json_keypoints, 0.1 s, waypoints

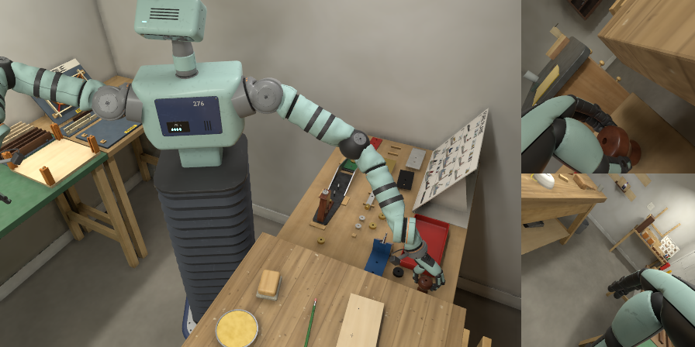R 397 -465 421, 0 0 -100, 87 -50 0, 81, tips 13 -10 103, 18 89 104, 3 90 105. L 402 687 50, 1 0 -100, -50 -87 0, 32, tips 13 -16 104, 20 -61 105, 5 -62 105. Base. Camera 1100 223 1081, -77 -1 -63, 2 100 -5
{"right": {"points": [397.1, -465.3, 540.5, 353.8, -439.9, 420.5, 441.1, -489.9, 420.6], "thumb": [12.6, -10.3, 103.3], "index": [17.8, 89.0, 104.3], "middle": [3.4, 89.6, 105.3]}, "left": {"points": [401.0, 687.8, 170.4, 388.8, 664.8, 50.3, 414.9, 710.1, 50.4], "thumb": [12.9, -16.4, 104.1], "index": [20.0, -60.5, 105.0], "middle": [5.4, -61.9, 104.9]}, "base": [0.0, 0.0, 0.000]}

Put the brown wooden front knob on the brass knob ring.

{"right": {"points": [396.9, -465.2, 540.3, 353.6, -439.6, 420.3, 440.9, -489.6, 420.3]}, "left": {"points": [402.2, 686.8, 175.8, 392.4, 670.4, 55.8, 411.4, 703.3, 55.7], "thumb": [13.6, -29.6, 101.5], "index": [19.1, -54.2, 103.8], "middle": [4.7, -54.3, 102.8]}, "base": [-0.2, 0.1, -0.001]}
